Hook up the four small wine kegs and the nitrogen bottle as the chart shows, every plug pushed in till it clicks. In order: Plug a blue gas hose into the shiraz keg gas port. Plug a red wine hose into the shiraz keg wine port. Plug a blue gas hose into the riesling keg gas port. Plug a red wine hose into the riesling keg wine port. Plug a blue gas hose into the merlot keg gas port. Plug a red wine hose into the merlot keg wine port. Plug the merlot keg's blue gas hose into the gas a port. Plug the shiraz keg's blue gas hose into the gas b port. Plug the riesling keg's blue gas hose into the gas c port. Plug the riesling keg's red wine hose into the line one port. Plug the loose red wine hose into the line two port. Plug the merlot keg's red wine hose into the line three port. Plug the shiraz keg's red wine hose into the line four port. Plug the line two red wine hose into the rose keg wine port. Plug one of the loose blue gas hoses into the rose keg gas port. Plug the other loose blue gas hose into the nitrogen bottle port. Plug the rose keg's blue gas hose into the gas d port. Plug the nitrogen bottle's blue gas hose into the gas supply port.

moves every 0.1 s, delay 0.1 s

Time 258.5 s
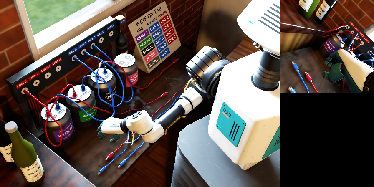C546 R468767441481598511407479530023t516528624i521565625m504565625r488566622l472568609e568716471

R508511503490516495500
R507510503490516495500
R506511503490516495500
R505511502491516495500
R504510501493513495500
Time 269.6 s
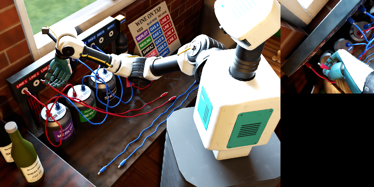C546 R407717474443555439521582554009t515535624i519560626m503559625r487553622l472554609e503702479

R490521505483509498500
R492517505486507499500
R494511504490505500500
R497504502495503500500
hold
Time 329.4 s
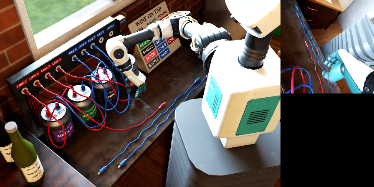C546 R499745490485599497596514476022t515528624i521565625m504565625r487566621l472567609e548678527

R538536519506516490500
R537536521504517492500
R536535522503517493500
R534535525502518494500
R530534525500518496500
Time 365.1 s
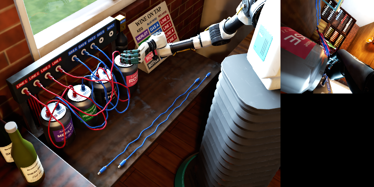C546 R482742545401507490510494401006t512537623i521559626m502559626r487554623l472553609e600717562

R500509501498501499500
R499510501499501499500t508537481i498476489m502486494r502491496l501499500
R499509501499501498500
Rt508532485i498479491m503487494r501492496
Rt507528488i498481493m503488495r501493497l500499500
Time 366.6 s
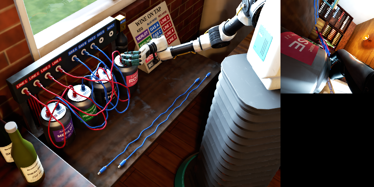C546 R482744545401506489510488401006t511537624i521557626m503559627r488548621l473551609e599719560

hold
R499505501
R499506501501501500500
R499506500
hold
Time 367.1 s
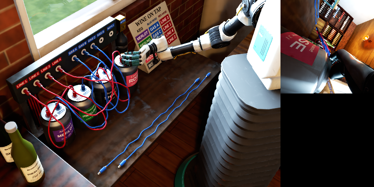C546 R483745545401505490510489401005t511538624i521557626m503559627r488549622l473551609e600719559

hold
R499501500500500499500t502504499i500497499m500497499
R500498499500500500500t500499500i500501500m500499500
R500497499t500498500i500502500m500502500r500502500l500502500
Rt500496500i500505500m500504500r500505500l500505500
R499496498t501490500i500510500m500509499r500516500l500513500
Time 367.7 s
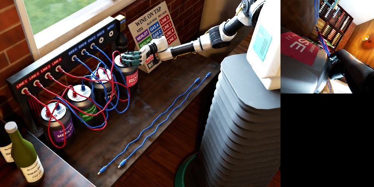C546 R483745545401505490510489401008t511536624i522558626m503560627r488550622l473552609e600719560

R500495498501500501500t503490501m501510499r500515501l500516500
R499493498503500504500t503494501m501505499r500511500
R499493499504500507500t503498500i499501500m501500499r500505500
R497493499505500508500
R497495499505501508500t501500500m500498500
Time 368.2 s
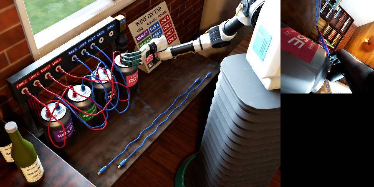C546 R482742545401497490510494401026t514527624i521567626m504568625r488567622l473569609e600719560

R497496499504501505500m500499500
hold
hold
R501499499
hold
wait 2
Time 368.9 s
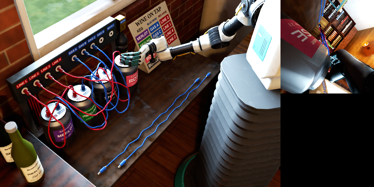C546 R481741545401493491510498400025t515527624i521567626m504567625r488567622l473569609e600719559

R501499499
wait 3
R500498499501500495500t501504499i500497499m500499499r500497500l500497500
R499497498502500490500t502515496i500492498m500496499
R498496498503501487500t501506499i500497500m500498500r500498500
R498496498503501488500t501514496i500493498m500496499
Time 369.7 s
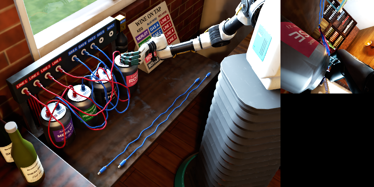C546 R481741545401505491509499400014t516535623i521562625m504564625r488564622l472567609e601717562

R499497499502500492500t501516494i500492497m500496498r500497500l500496500
Rt501513495
Rt501510497i500492498m500497500r500496500l500496500
Rt501508498
Rt501507498i499493498m500498500
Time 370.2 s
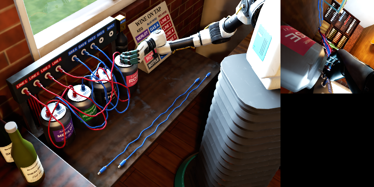C546 R481741545401512491509500400011t515537622i521562625m504563625r488560622l472562609e601716564

Rt501507498i499494498
Rt502518493i499489496m500496498
Rt504529485i500482493m500492496
Rt504530485
Rt504530485i499480492m501491497r500498500l500498500
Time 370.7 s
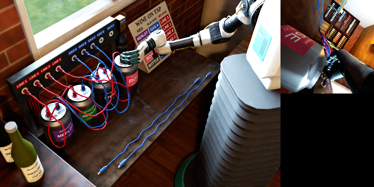C546 R481741545401512491509500400008t516539622i522561625m503561624r488560622l472562609e601716564

Ri498481493
Rt504530484i498480492m501491497r500497500l500498500
Rt504531484m500490496l500498500
R500499498500500501500
R501500499498499505500
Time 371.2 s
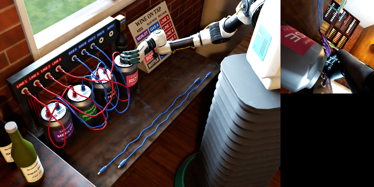C546 R481741545401511491509500400007t516539622i521561625m503561624r488559623l472559609e601716564

R501502499497499508500i499479492r500497499l500499500
R501503499497500506500
R501504499497500503500
R500506499498500500500t505532483i498478491m502489496r500497499l500499500
R499507500498500499500
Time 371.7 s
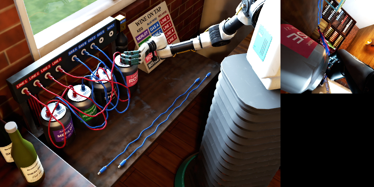C546 R481742545401502490510496401007t514539622i522561625m503561625r487558622l472557609e600718561

hold
R499506500500501499500
hold
hold
hold
R499508501498501500500
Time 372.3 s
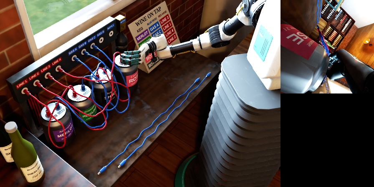C546 R481742545401501490510495401007t514539622i522561625m504562625r487557622l472557609e599718560

R500510501496501501500
R500512501496501501500
R499512501498501499500
hold
R499511501
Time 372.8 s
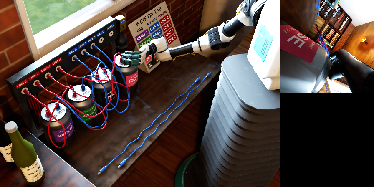C546 R482742545401497490511489401007t512540622i522561625m504563626r487555621l472557609e598719558

hold
hold
R499513502497501499500
R500515502494501501500
R500515502495501500500
hold
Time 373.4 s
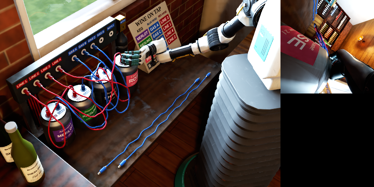C546 R482743545401493489512483402007t510541622i523561625m504565626r487555621l472557609e595720555

R499513502
hold
hold
R499514502501501495500
R498514502501501493500
hold
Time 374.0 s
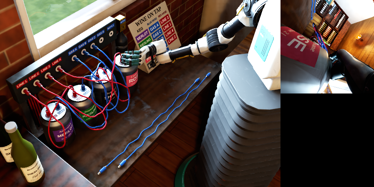C546 R482743545401496489512481402006t510542621i523561625m503565627r487555621l472557609e595720556

R499514502502502496500
hold
hold
R499514503502501496500
R499514505
